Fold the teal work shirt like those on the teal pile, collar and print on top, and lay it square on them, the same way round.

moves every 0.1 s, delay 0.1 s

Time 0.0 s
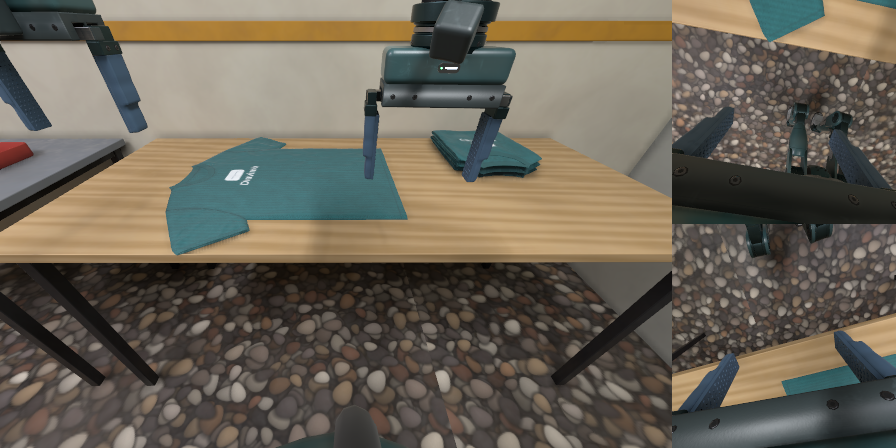C537 R522533323499600501400499507110e585491283 L425520328500600500600500494110e392484262 E504537

hold
E498510
E494533
E489561
E486577
E488571
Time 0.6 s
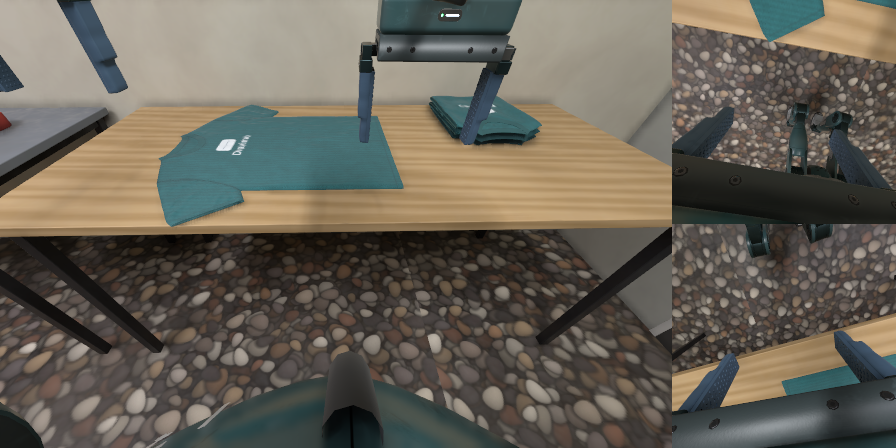C547 R519530326499600501400499503110e583488289 L421517327500600500600500497110e391480261 E502548

E492547
hold
hold
hold
hold
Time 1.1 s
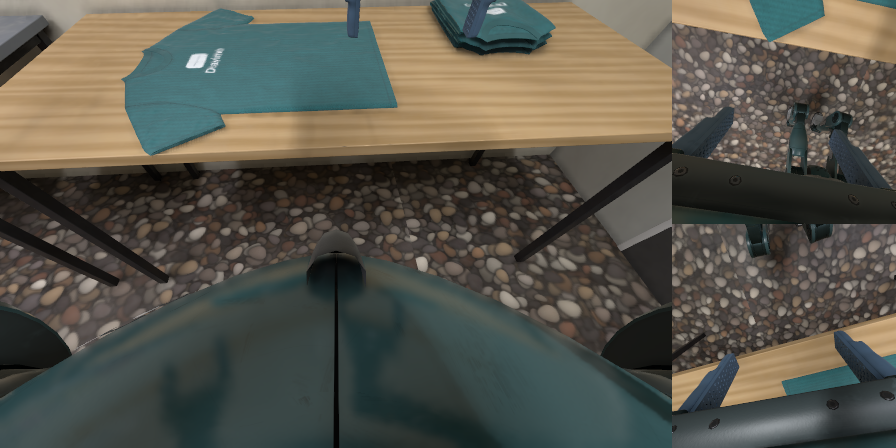C557 R516527329499600501400499500110e581485294 L418514328500600500600500500110e390477260 E500557

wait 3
R500497500e500497500 L500497500e500497500
R500492500e500492500 L500492500e500492500
R500487500e500487500 L500487500e500487500
R500483500e500483500 L500483500e500483500
R500479500e500480500 L500479500e500480500
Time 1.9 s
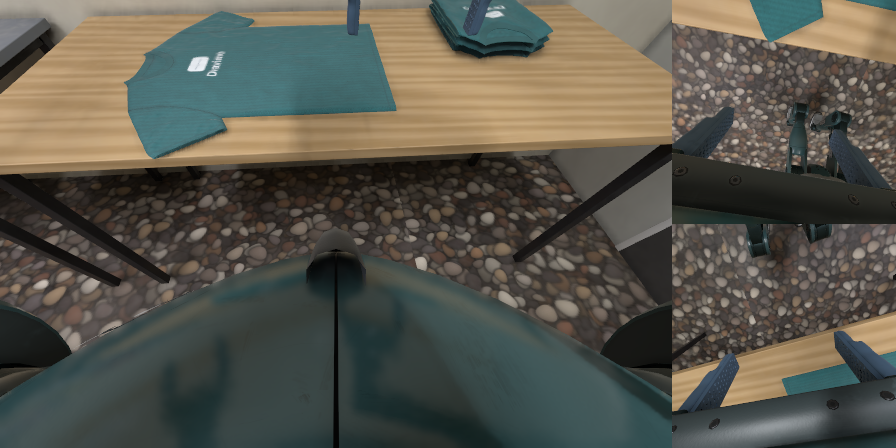C557 R516527330499600501400499500110e581486294 L418514328500600500600500500110e390478260 E500557

R500475500e499477500 L500475500e501477500
R500473500e499476499 L500473500e502476500
R500475500e499477500 L500475500e501477500
R500478500e500478500 L500478500e500478500
R500480500e500479500 L500480500e499479500
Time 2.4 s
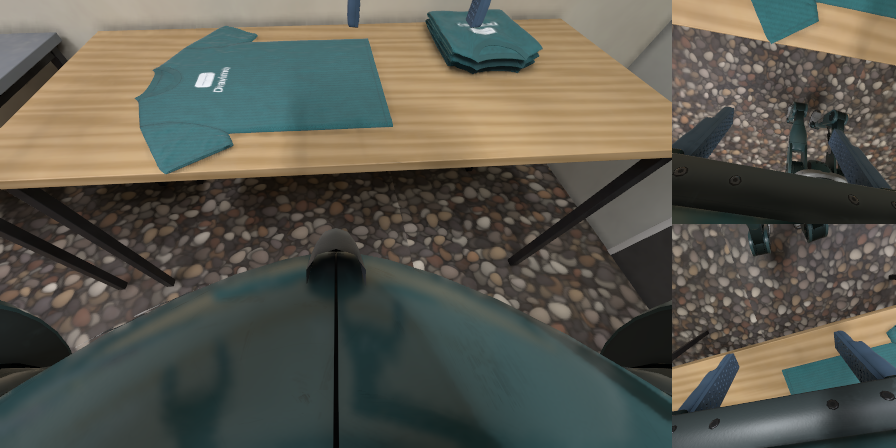C557 R516525329499600501400499500110e581484294 L418512328500600500600500500110e391477261 E500557

R500479500e500479500 L500479500e500479500
R500479500e500479500 L500479500e500479500
R500478500e500479500 L500479500e500479500
R500479500e500479500 L500479500e500479500
R500480500e500479500 L500480500e499479500
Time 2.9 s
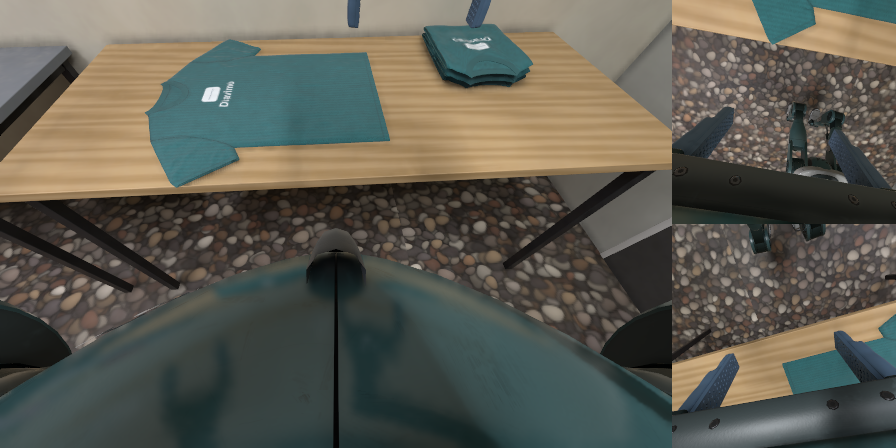C557 R516525329499600501400499500110e581485294 L418512328500600500600500500110e391478261 E500557

R500480500e500478500 L500479500e500478500
R500478500e500478500 L500478500e500478500
R500478500e500479500 L500478500e500478500
R500478500e500479500 L500478500e500479500
R500480500e500479500 L500480500e500479500
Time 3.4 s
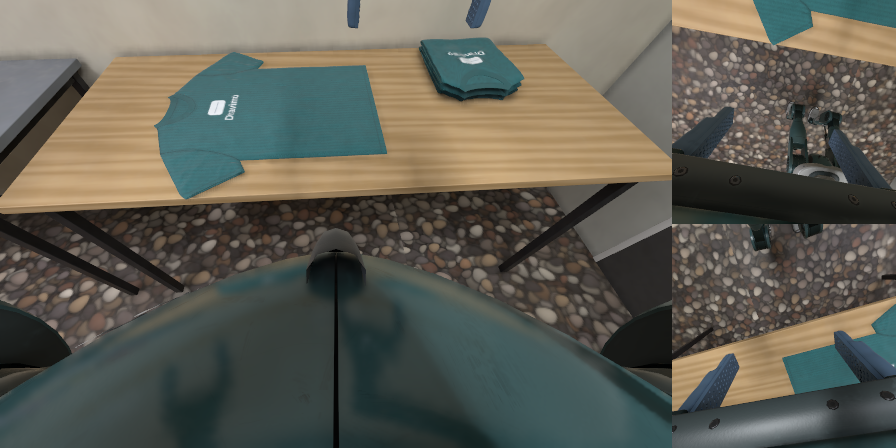C557 R516525329499600501400499500110e581485294 L418512328500600500600500500110e391478261 E500557

R500480500e500479500 L500480500e500479500
R500479500e500479500 L500479500e500479500
R500479500e500479500 L500479500e500479500
R500479500e500479500 L500479500e500479500
R500479500e500479500 L500479500e500479500
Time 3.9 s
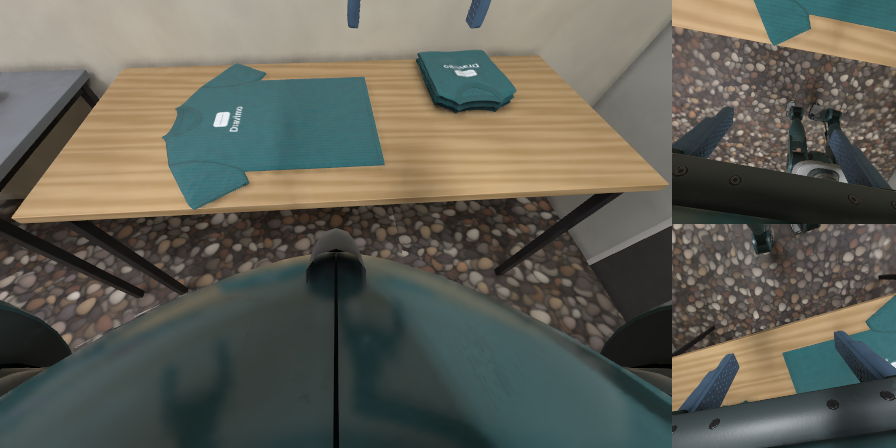C557 R516525329499600501400499500110e581485294 L419512328500600500600500500110e391478261 E500557

R500479500e500479500 L500479500e500479500
R500479500e500479500 L500479500e500479500
R500480500e500479500 L500480500e499479500
R500483500e501480501 L500483500e498480500
R500487500e501483501 L500487500e497482500
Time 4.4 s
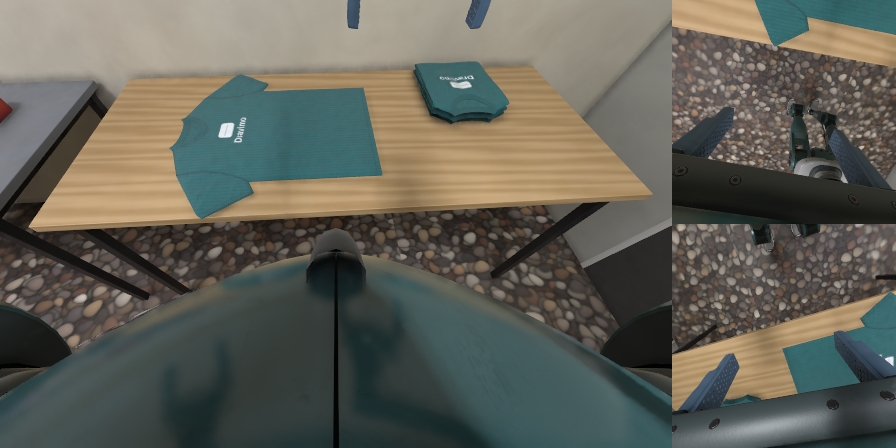C557 R516525329499600501400499500110e581485294 L418512328500600500600500500110e391478261 E500557

R500492501e501489501 L500492500e499489500
hold
hold
hold
hold
R500499499 B501501500
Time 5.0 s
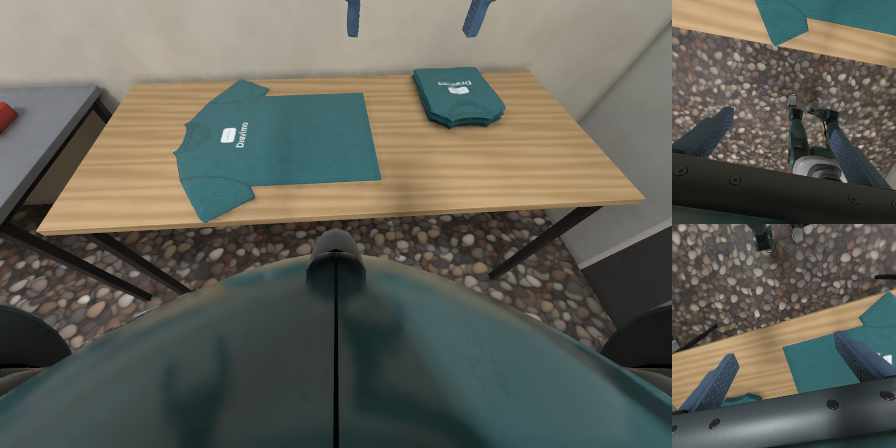C557 R516527330499600501400499500110e581485294 L419514328500600500600500500110e390477260 E500557

B505504501
B514510502
B524516504
B533523505
B539528506
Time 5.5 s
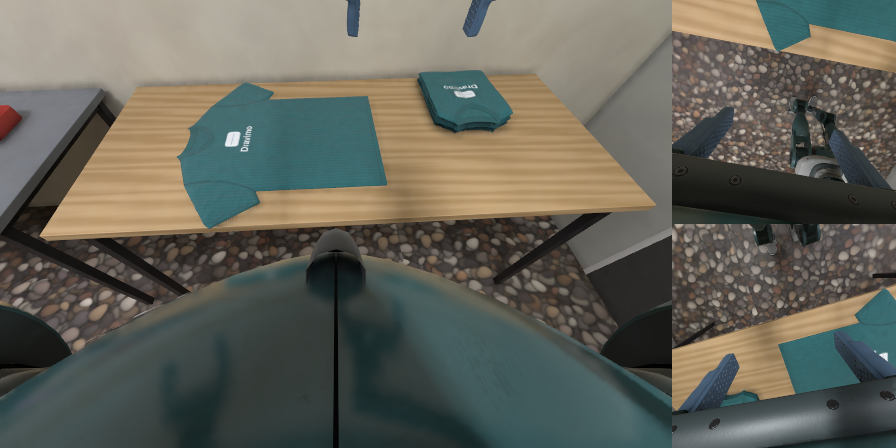C557 R516527329499600501400499500110e582485293 L419514328500600501600500500110e391477259 E500557

B545533507
B548535508
B551537508
B550536508
B548534508
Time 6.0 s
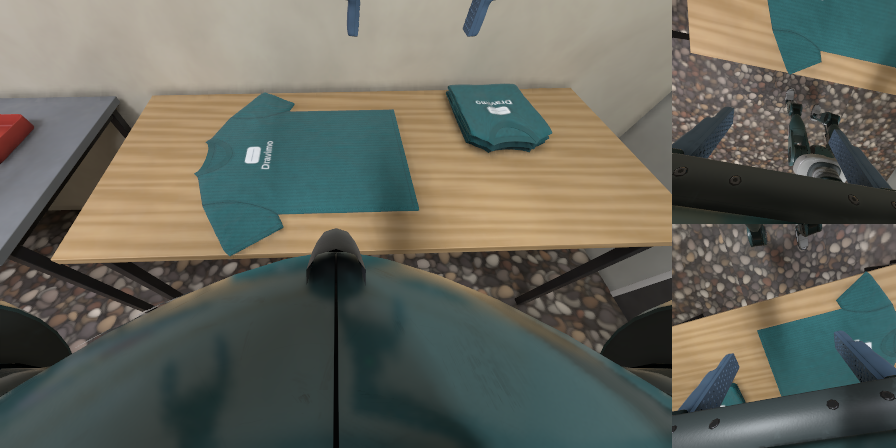C557 R516527329500600501400500500110e581485294 L419514328500600500600500500110e390477260 E500557

B544531507
B538527506
B531522505
B522516504
B513510502
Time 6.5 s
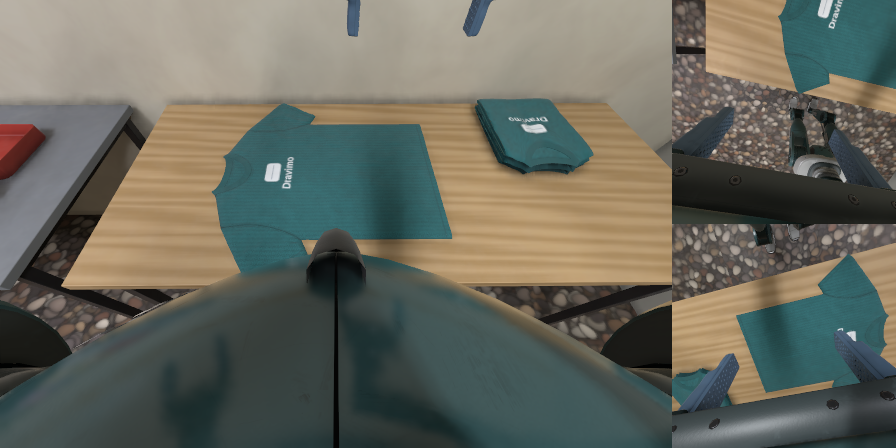C557 R516527329500600501400500500110e582485293 L419514328500600500600500500110e390477260 E500557

hold
hold
hold
hold
hold
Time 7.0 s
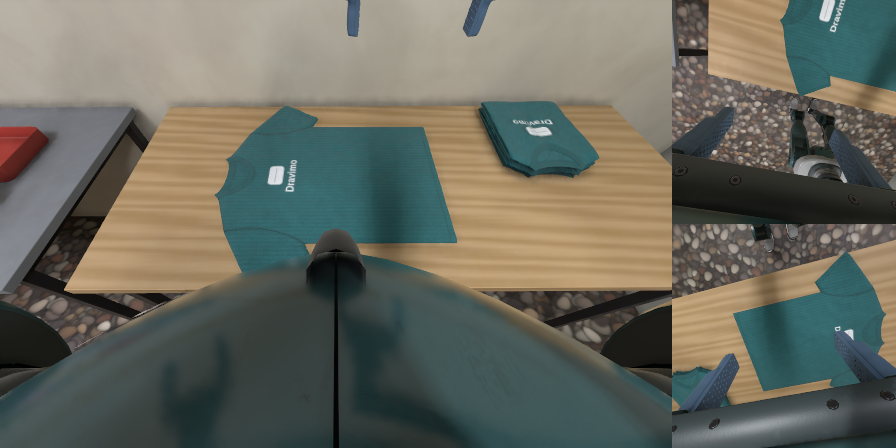C557 R516527329499600501400499500110e581485294 L419514328500600500600500500110e390477261 E500557

hold
hold
hold
hold
L498500500
L495499500501500499500
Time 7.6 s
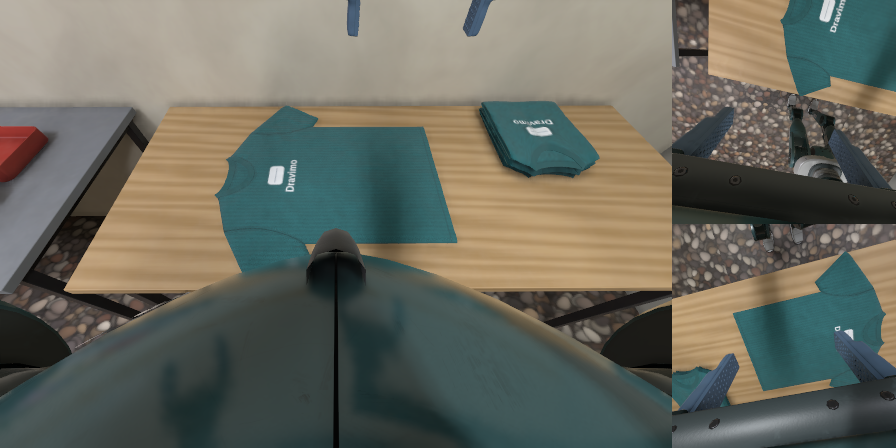C557 R516527329499600501400499500110e581485294 L418514328500600500600500500110e390477260 E500557

L490498500503499498500
L485498500504499497500e491504489
L481498499505499496500e489506486
L477497499506498495500e487508484
L473498499507498494500e484512482
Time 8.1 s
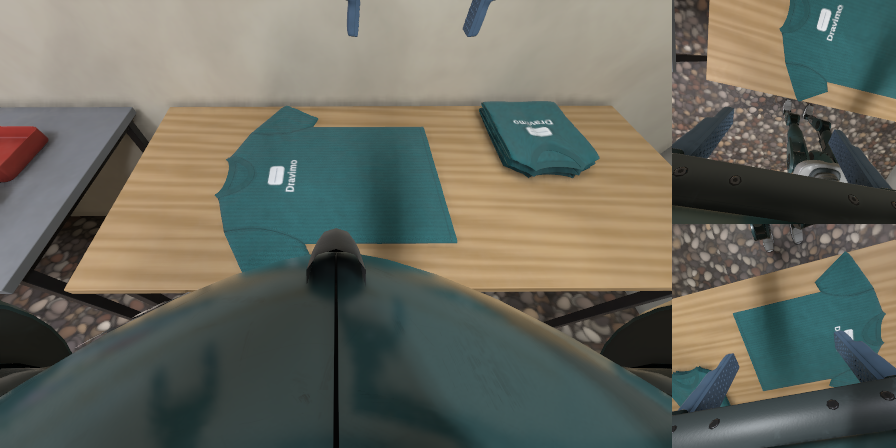C557 R516527329499600501400499500110e581485294 L412513327505600507600495501110e386479256 E500557

L470499499508499494500e482515481
L468502499509499493500e481519480
L466504499510499492500e480522479
L465507499511500492500e479526479
L466511500512501491500e479531480
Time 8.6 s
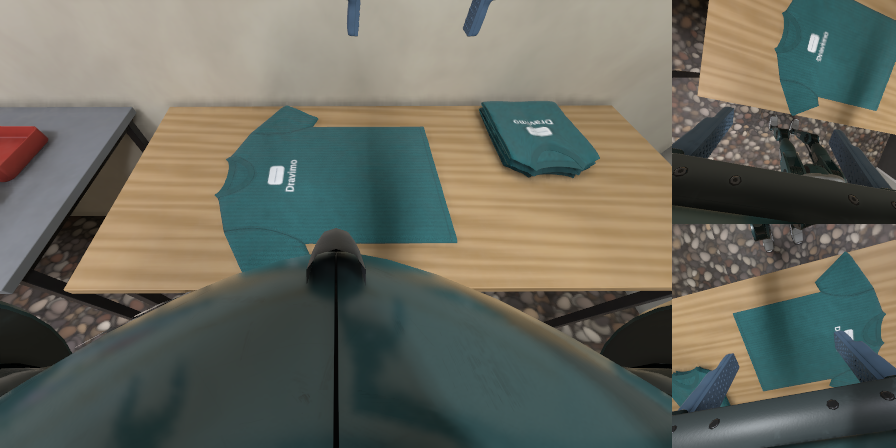C557 R516527329499600501400499500110e581485294 L395514327518596523598481502110e377488246 E500557

L468515501512502491500e480535483
L471519504513503491500e481539485
L477522508513504490500e482543491
L483526513514506490500e484547497
L491528518515507491500e487549503
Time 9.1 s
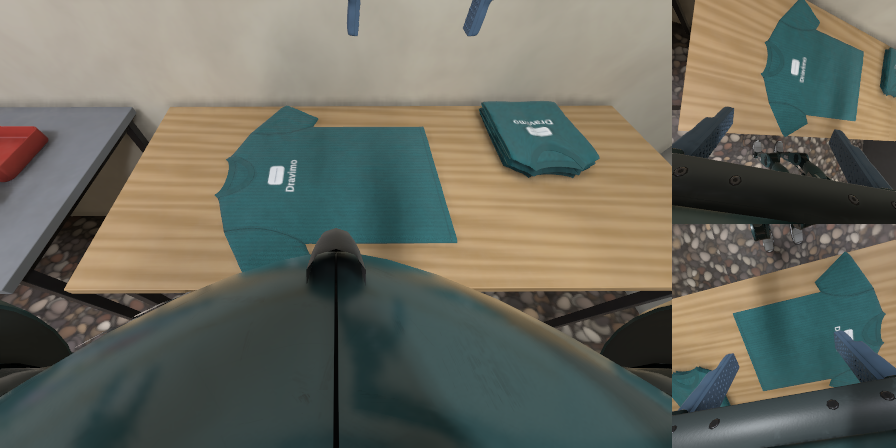C557 R516527329499600501400499500110e581485294 L380523329536583542593465490110e366507238 E500557

L501529524515509492500e490551510
L512528530515511492500e494549518
L523527536516513493500e498547525
L534527540516514495500e503545533
L546526544515516497500e508539540
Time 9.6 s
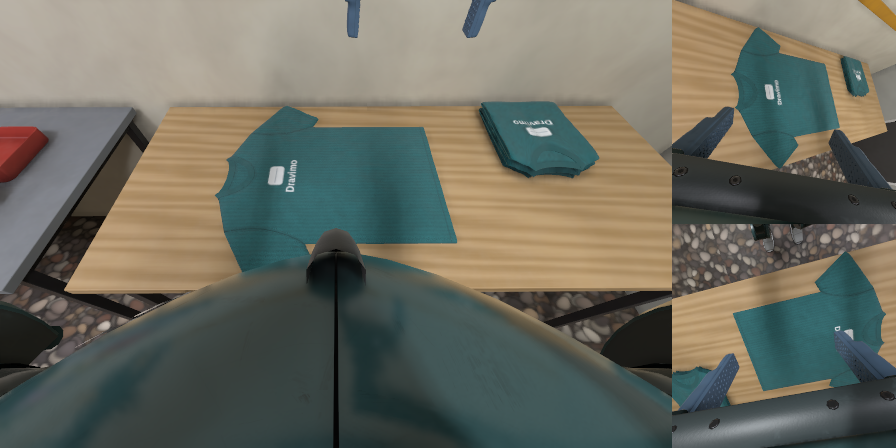C557 R516527329499600501400499500110e581485294 L385538344556563554583459462110e362533245 E500557

L554528543513517500500e512531544
L555533537509517503500e513519540
L552540529504515505500e514513537
L546547522501514507500e513507531
L540553515499513509500e513506528
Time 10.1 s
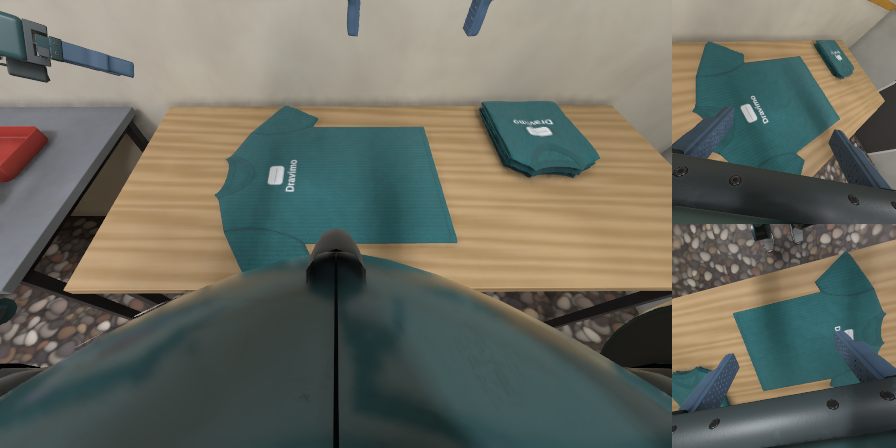C557 R516527329500600501400500500110e581485294 L412555363569557544568469433110e368547266 E500557

L534555509497512511500e512503524
L531555505497512512500e512501522
L528554502497513513500e512497521
L524552499497513514500e513497521
L520550496498513514500e513497521
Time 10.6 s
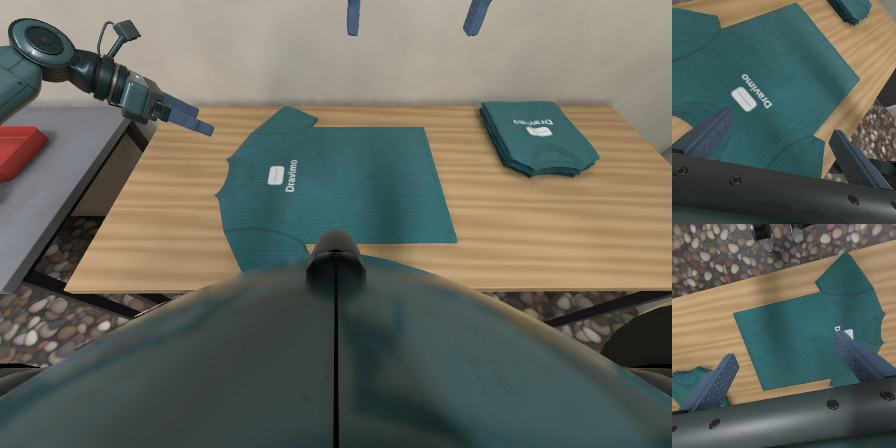C557 R516527329500600501400500500110e581485294 L430584367564573525556479420110e375549279 E500557

L516547495499513514500e513496520
L511543494499513515500e513492520
L507540493499513515500e513493518
L502537494499513515500e513491517
L498534494499513514500e512491514
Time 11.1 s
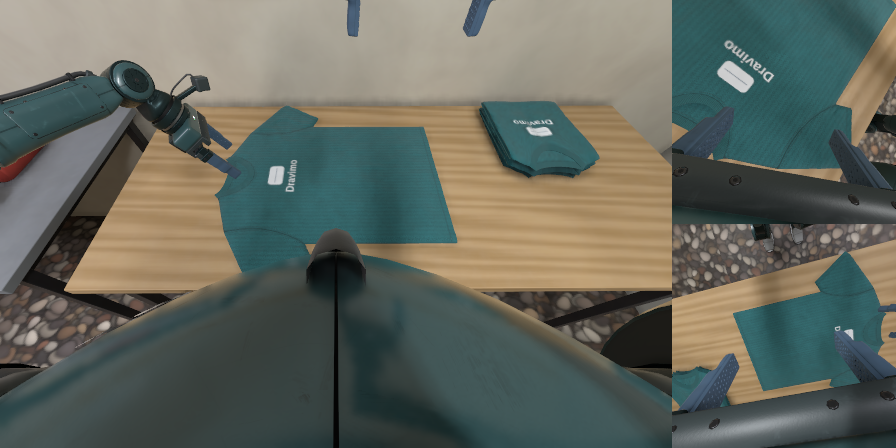C557 R516527329500600501400499500110e581485294 L436607364547588510539490409110e382546289 E500557

L493529495500513514500e512492514
L490526495500512514500e511491512
L488522496500511514500e511490512
L486519497501510513500e510490511
L485516498501509512500e508491508
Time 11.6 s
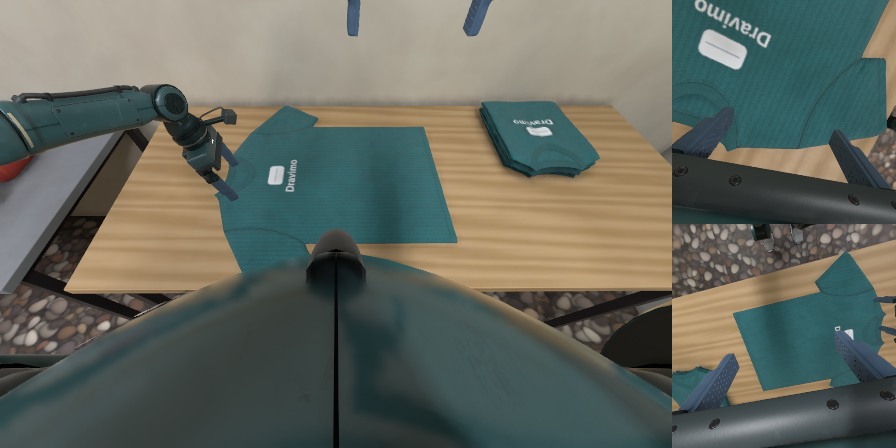C557 R516527329500600501400500500110e581485294 L432621362525597502519497402110e388542297 E500557

L484513498500508511500e509492509
L484510499500508510500e507492506
L485507500500507509500e507491506
L487506500500506507500e505494504
L489503501500505506500e504495503
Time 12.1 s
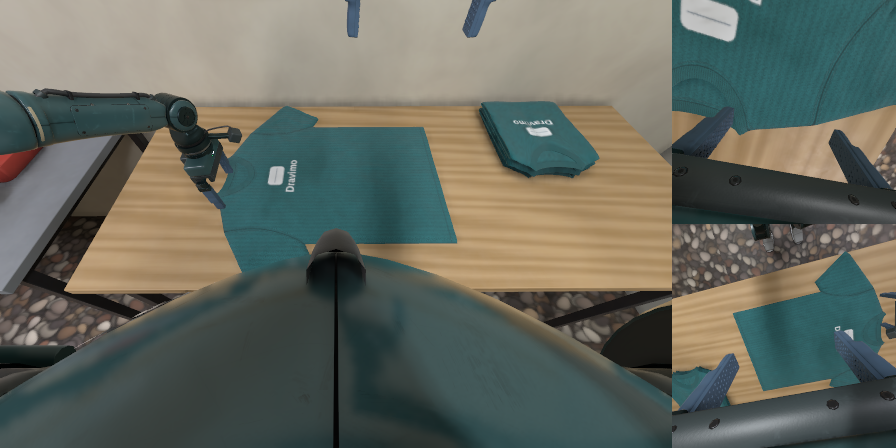C557 R516527329500600501400500500110e581485294 L424627361507600500506500400110e392537300 E500557

L490503500500503505500e503495502
L493502501500502504500
L496501501500502502500
L499501500500501501500
hold
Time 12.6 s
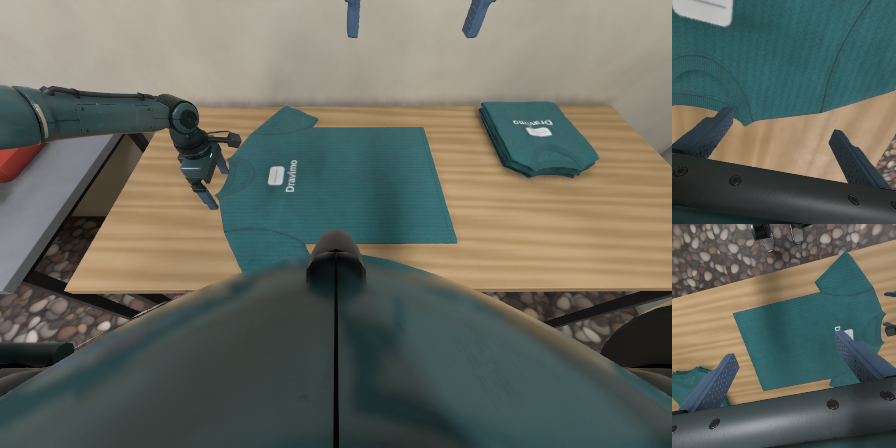C557 R516527329499600501400499500110e581485294 L420628362500600500500500400110e394536302 E500557

hold
R508507505500504500500 L500499500
R517515511500508500495 L500499500500500500495
R526524517500513500500 L500500500
R531530521500516500495 L500501500500500500497
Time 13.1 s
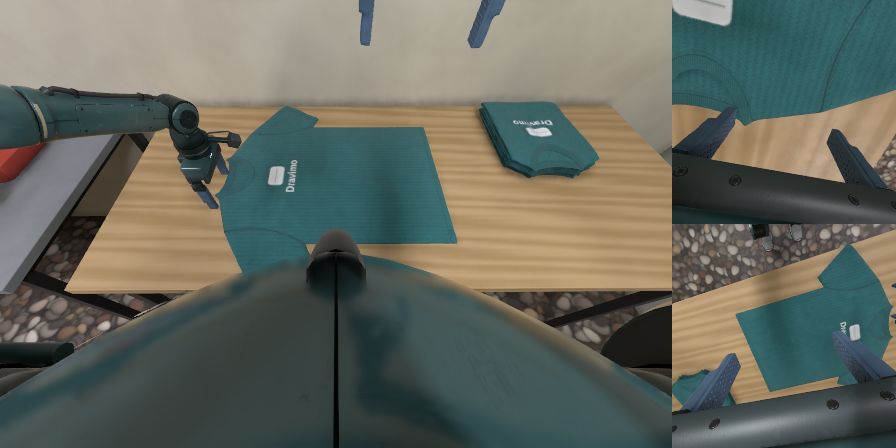C557 R520531332500600501400499508105e584486294 L421628362500600500500500400105e394536302 E500557

R532533521500518500500
R531534521500518500497 L500501500500500500497
R530535520500518500500e515514499
R530536519500517500497 L500501500500500500497
R528537518500517500500
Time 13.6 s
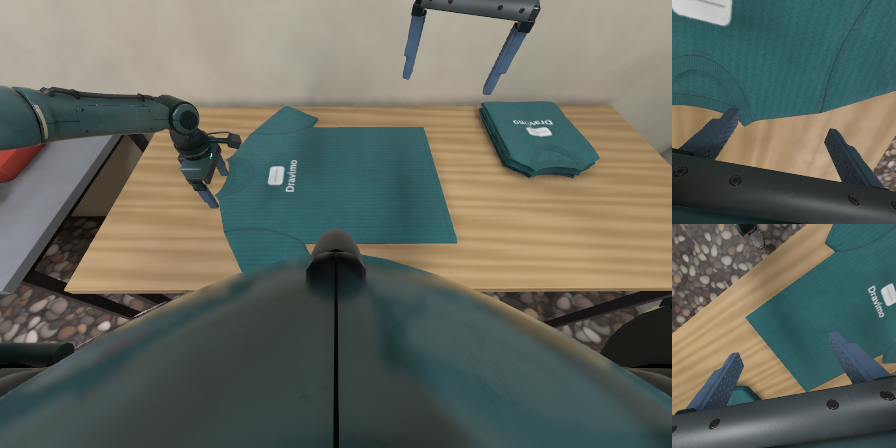C557 R538550344499600501409499542096e595496294 L421628362500600500500500400096e394536302 E500557

R527537517500518500497 L500501500500500500496
R525538516500518499500
R524538515500518499497 L500502500500500500497
R523539514500517500500e506515503 L500502500
R522540513501517500497e505514503 L500502500500500500497
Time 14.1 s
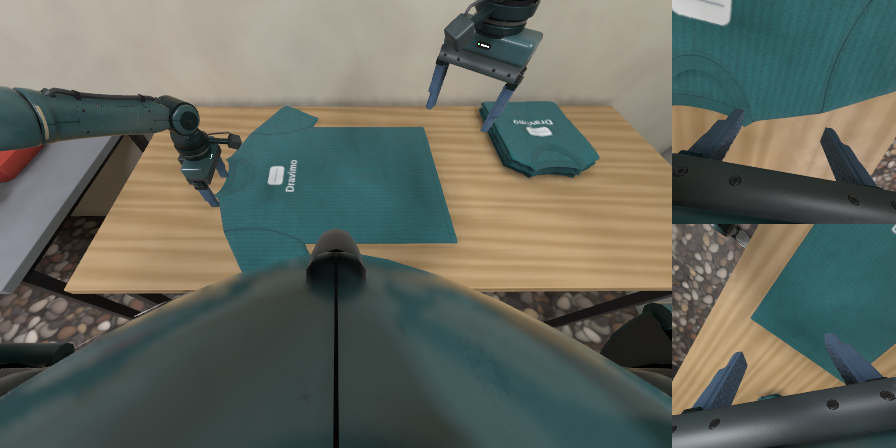C557 R550568352500600500425500566090e599504296 L420629362500600500500500400089e394536302 E500557

R521541512501518500500e504515504 L500502500
R519541511500518500496 L500503500500500500497
R518541510500518500500 L500503500
R517542509500517500497 L500503500500500500497
R516543508500517499500e502526506 L500503500
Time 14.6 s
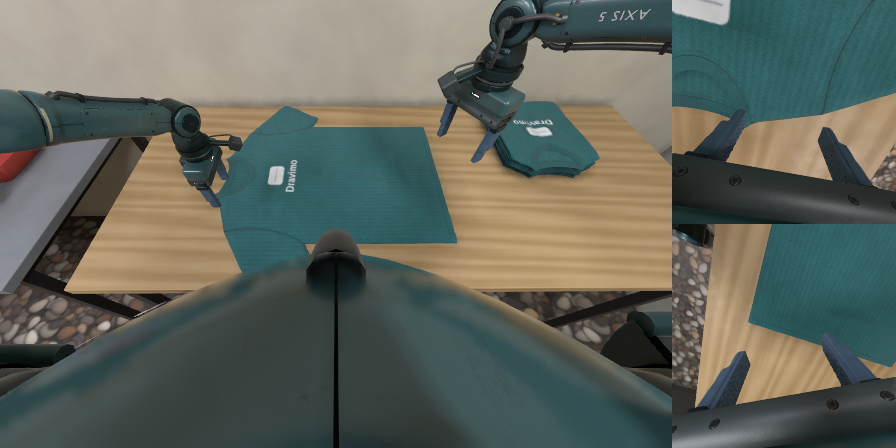C557 R560590358500600500450500587080e601512298 L420630362500600500500500400080e394537302 E500557

R515543507500518499497e501527506 L500504499500500500497
R513544506500518500500 L500504500
R512544505501518500497 L499505500500500500497
R510544504501517500500 L500504500
R509544503500517500500 L500505500
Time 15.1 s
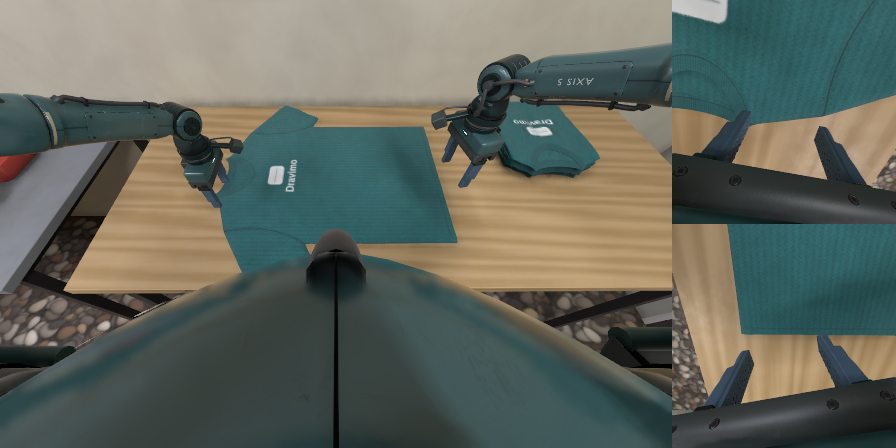C557 R568613361500600500480500598074e600525301 L420632362500600500500500400074e394538302 E500557

R508544501500514500500e496529504 L500507500e501502499
R507545500500511500500e496530503 L500510500e505504503
R506542500501507500500 L500515500
R504536500 L500519500500500501497
R503527500 L500518500
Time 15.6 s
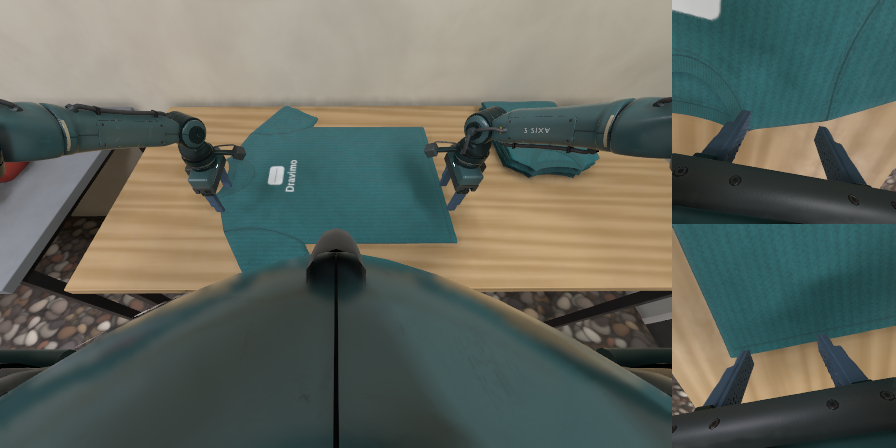C557 R571636362500600500500500600074e597539304 L420638362500600500500500400074e396540303 E500557

R502520500 L500514500500500500500
R500510501 L500507500
L500503500
R500500500
hold
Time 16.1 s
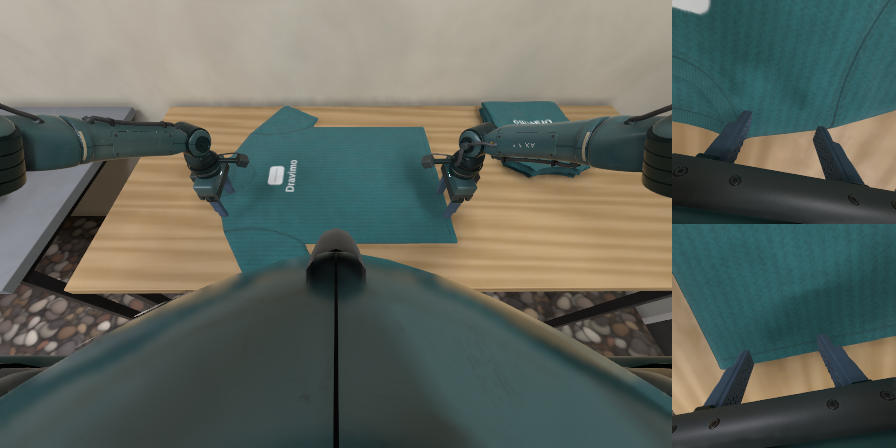C557 R572643362500600500500500600074e595545304 L420643362500600500500500400071e398545304 E500557

hold
R501502500 L499502500
R502504501 L498504500
R502505501 L498506500
R502506500 L498506501
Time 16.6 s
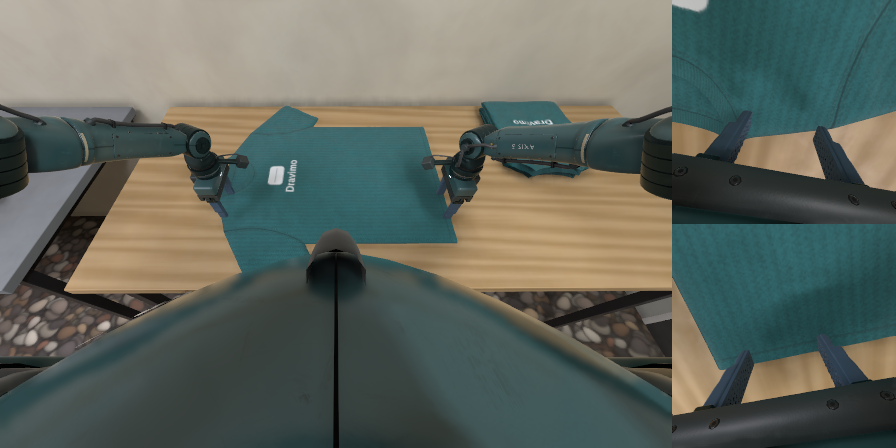C557 R573644362500600500500500600074e595546304 L420643362500600500500500400071e398545304 E500557

R502506500 L498506500
R502506500 L498505500
R501505500 L498505500
R501505500 L499506501
R501506500 L499506500
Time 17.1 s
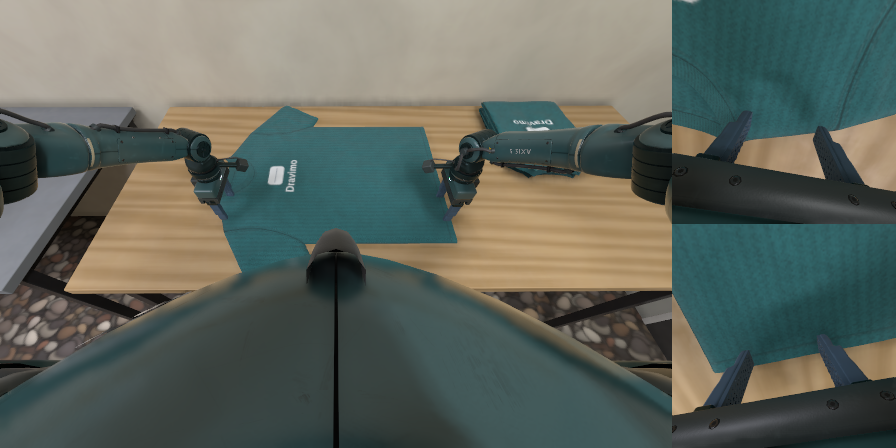C557 R574647362500600500500500600074e594548304 L419647362500600500500500400071e399548304 E500557

R500506500 L500506500
R500506500500499499500 L500505500
R500505500 L500506500
R501506500 L499506500
R500506500 L500506500
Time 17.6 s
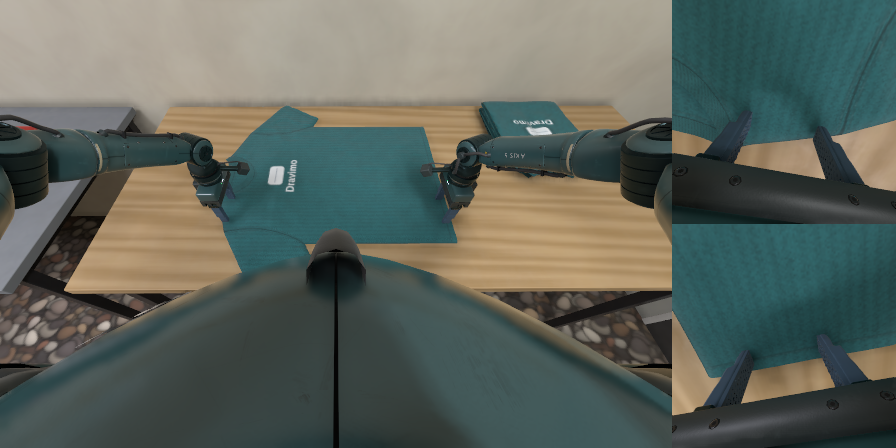C557 R574650362501600500499500600074e593550305 L419650362500600500500500400071e400550304 E500557

R500506500 L500506500
R500506500 L500506500
R500506500500500500497 L500506500
R500500500 L500499500
L500498500
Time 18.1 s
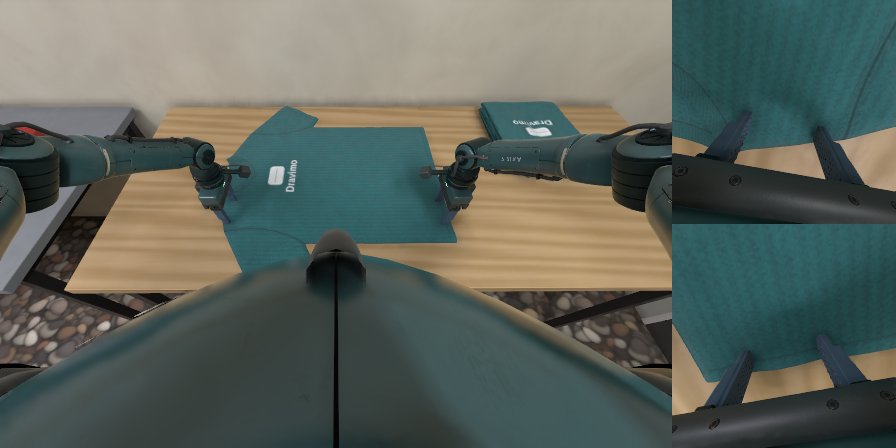C557 R574652363501600501499499600071e592552305 L419652362500600500500500400071e401552305 E500557

hold
hold
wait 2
R500501499
R500502499 L500502500
L500503500
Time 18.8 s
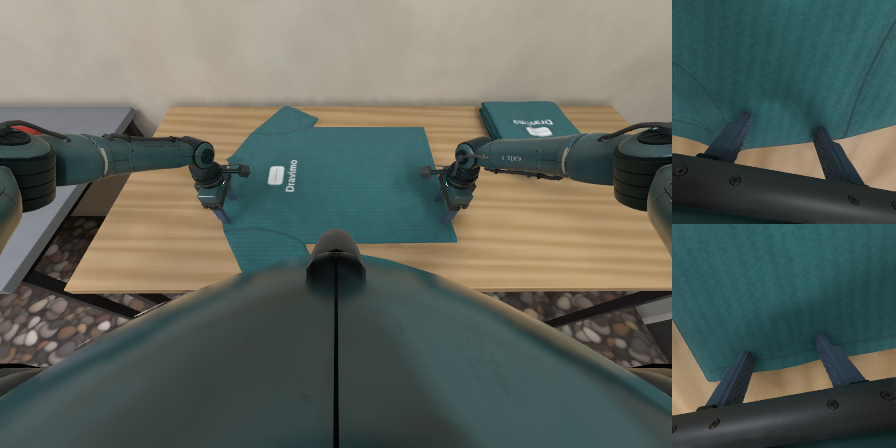C557 R574651362501600500499500600071e592551305 L419651362500600500500500400071e401551304 E500557

R500503499 L501504500
L500504500
L500504500
hold
R500504499
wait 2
R500504499499500500495 L500503500500500500495
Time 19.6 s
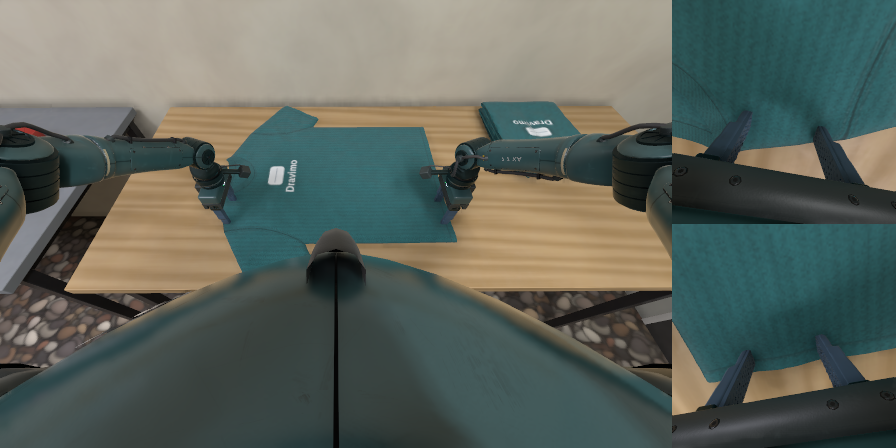C557 R574651363501600501499499600071e592552305 L419652362500600500500500400071e401552304 E500557

hold
L500504500
hold
hold
L500503499
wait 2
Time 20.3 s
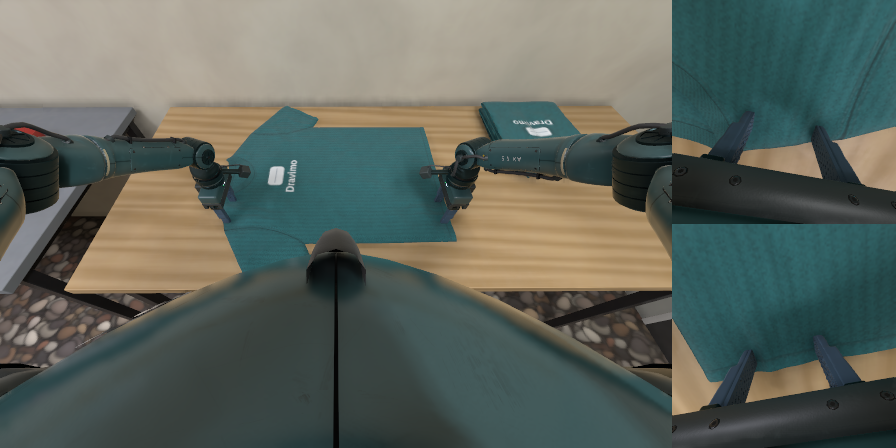C557 R574651363500600501499499600066e592552305 L419652362500600501500501400066e401552304 E500557

L500504500
R500503499
hold
R500504499
L500503499
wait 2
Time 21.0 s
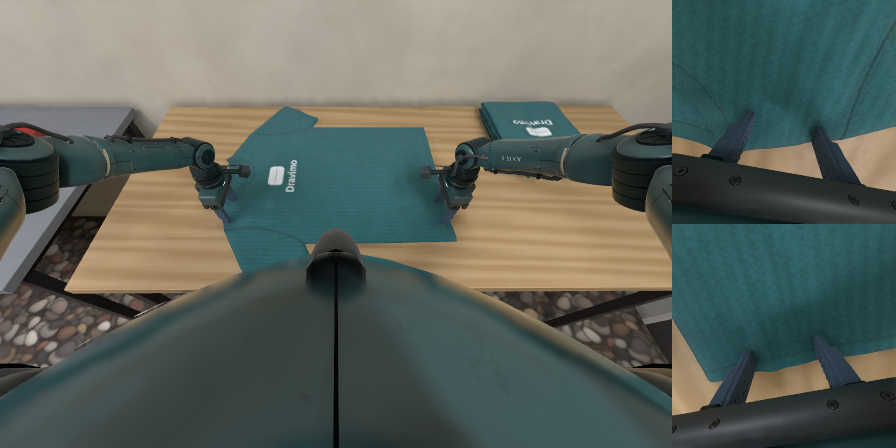C557 R574651363501600501499499600066e592552305 L419652362500600501500501400066e401552304 E500557

L500504500
hold
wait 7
L500503499
hold
L500504500
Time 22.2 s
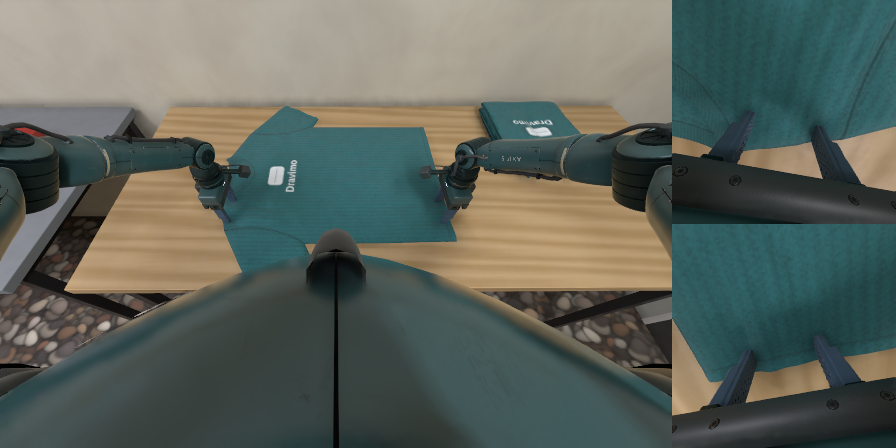C557 R574651363501600501499499600066e592552305 L419652362500600501500501400066e401552304 E500557

hold
R500503499
hold
R500504499
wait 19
R500504499499500500494 L500503499499500500493
L500504499
hold
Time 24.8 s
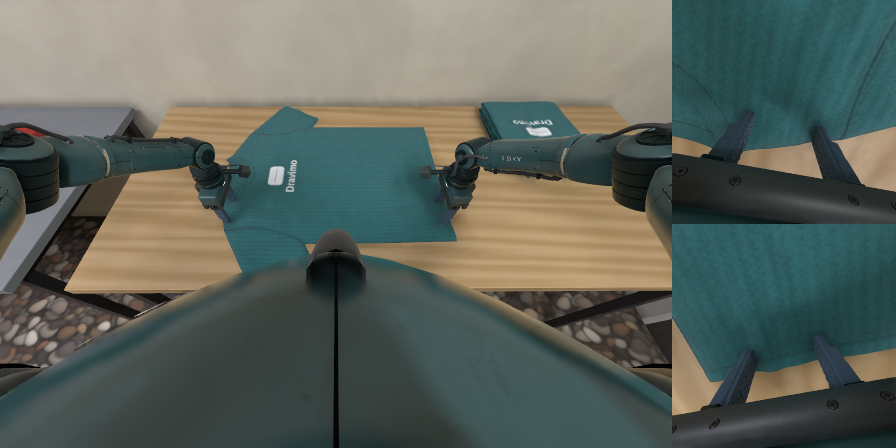C557 R574651363500600501499499600060e592552305 L419652362500600500500500400061e401552304 E500557

L500504499
R500504499499500500493 L500504499500500500494
hold
hold
hold
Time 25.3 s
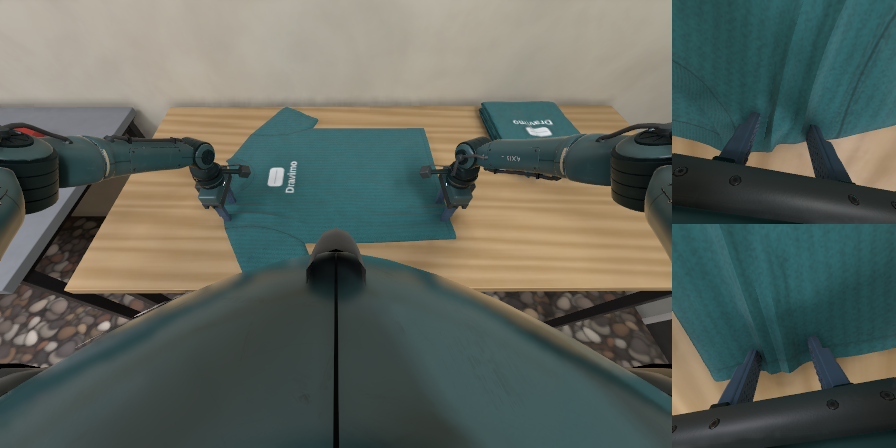C557 R574651363500600500500500600054e592552305 L419652362500600501500501400054e401552304 E500557

R500504498499500500494 L500504499499500500494
hold
hold
hold
R501504499499500500494 L499504499500500501493
hold
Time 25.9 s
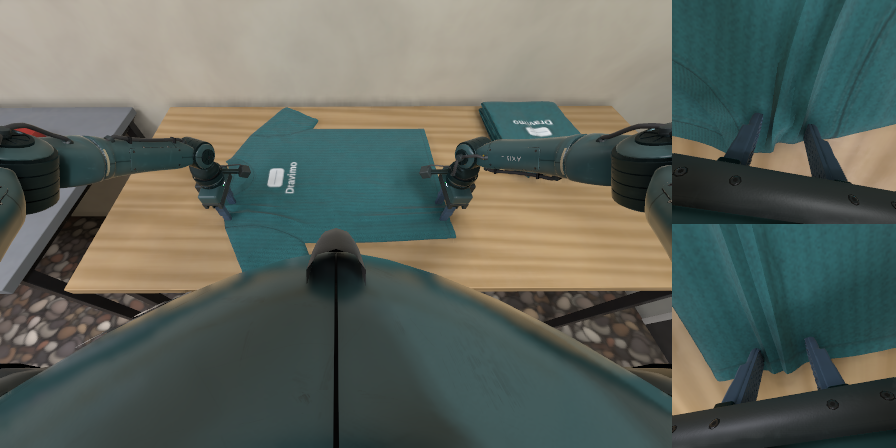C557 R574651363500600500500500600048e592552305 L419652362501600500500500400048e401552304 E500557

hold
L499504499499500500500
R500504498499500500493 L499504499499500500494
hold
L500504499
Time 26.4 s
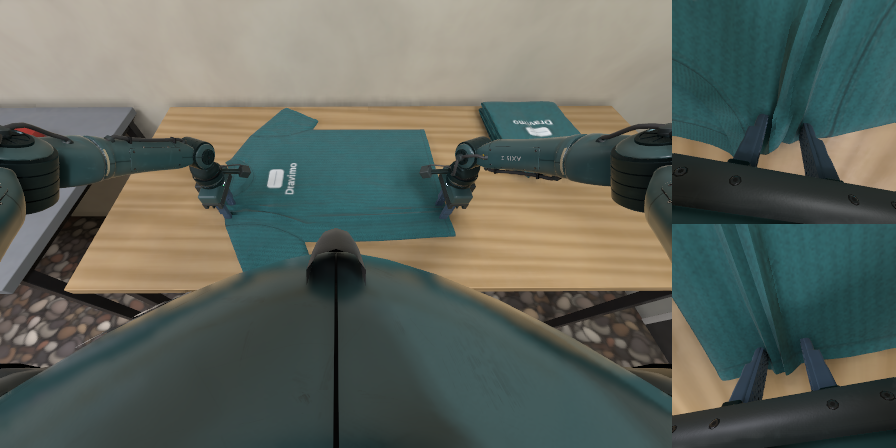C557 R574651363500600500500500600036e592552305 L419652362500600500500500400036e401552304 E500557

hold
R501504499499500500494 L500504499500500500494
hold
hold
hold
R500504499500500499494 L499504499499500501493
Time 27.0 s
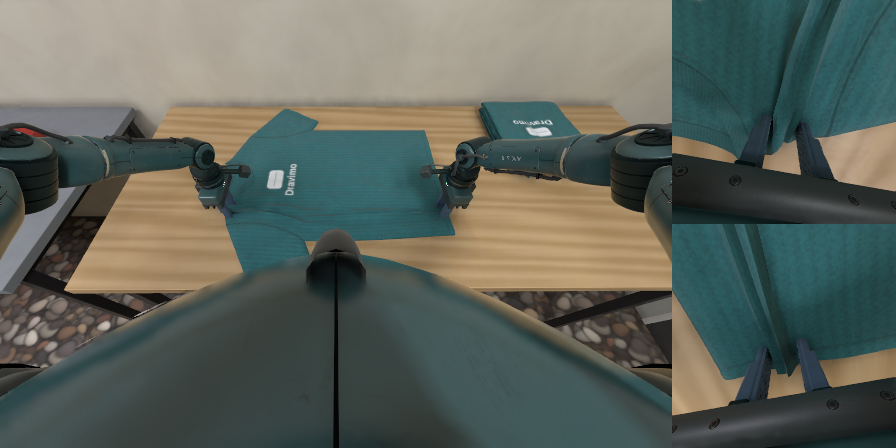C557 R574651363500600500500500600030e592552305 L419652362500600501500501400030e401552304 E500557

hold
hold
hold
R501504498499500500493 L499503499499500500494
hold
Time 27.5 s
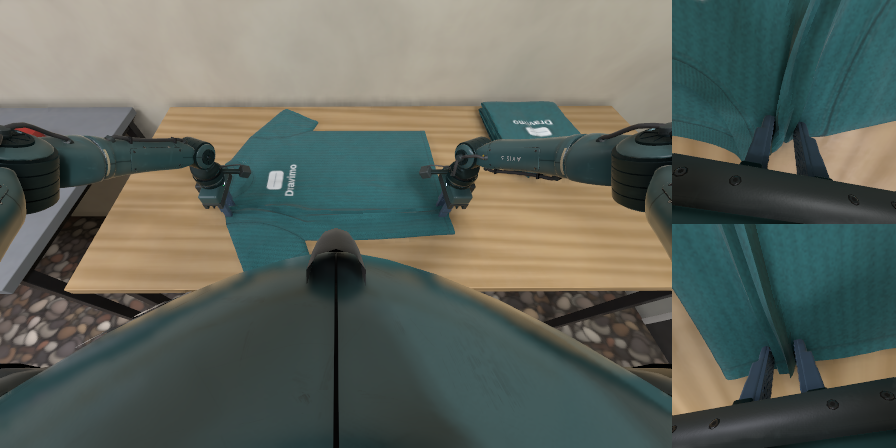C557 R574651363501600501500499600024e592552305 L419652362500600501501501400024e401552304 E500557

L499504499
hold
R500504499499500500494 L499504499500500500493
hold
hold
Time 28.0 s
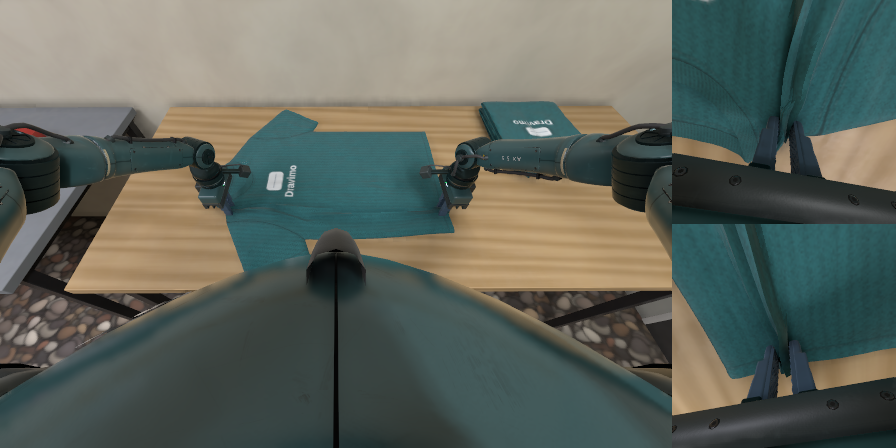C557 R574651362500600500500500600013e592552305 L419652362500600500500500400012e401552304 E500557

hold
R500504499500500500495 L499504499499500501496
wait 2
R501503499
hold
R501504500
